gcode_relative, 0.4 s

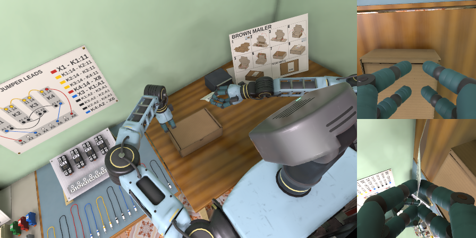R 528 -132 186, 66 63 -41, -46 -9 -88, 0, tips 19 -4 131, 19 7 131, -19 7 130, -19 -4 130. L 560 109 139, 1 0 -100, 100 -5 1, 12, tips 19 15 130, 19 -14 130, -19 -14 130, -19 14 130. Base. Camera 3 222 888, 59 -18 -79, -50 -85 -18

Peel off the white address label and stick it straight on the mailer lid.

T1 G91 G1 X-34.9 Y87.6 Z-1.1 A4.0 B7.1 C-1.5 S0.0
T2 G91 G1 X0.0 Y0.4 Z-0.1 A0.0 B0.0 C0.0 S13.3
T2 M100 (thumb) 0.0 1.1 1.1
T2 M100 (index) 0.0 -2.4 1.4
T2 M100 (middle) 0.0 -1.8 1.3
T2 M100 (ring) 0.0 2.4 1.4
